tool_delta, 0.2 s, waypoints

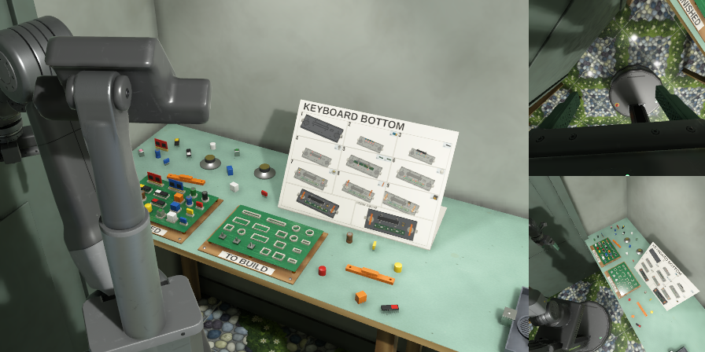R -530 741 1058, 0 100 0, 94 0 35, 110. Base. Camera 1039, -1 57 82, 100 2 0

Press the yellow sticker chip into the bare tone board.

R500499501500500500500 B511504474
